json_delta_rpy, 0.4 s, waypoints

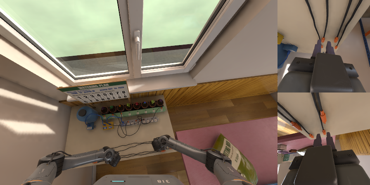R 151 -249 52, 5 -54 -84, 100 9 0, 20. L 59 284 51, 4 54 -84, -100 7 0, 20. Base. Head 0 66. Camera 219 0 1017, 41 0 -91, 0 -100 0

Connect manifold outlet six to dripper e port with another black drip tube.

{"right": {"position": {"x": 1.6, "y": -26.9, "z": -17.4}, "rotation": {"roll": -10.6, "pitch": -0.9, "yaw": 0.5}}, "left": {"position": {"x": 1.0, "y": 33.1, "z": -24.3}, "rotation": {"roll": 13.5, "pitch": -0.9, "yaw": 0.4}}, "base": {"forward": 0.1, "left": 0.1, "turn_left": 0.0}}
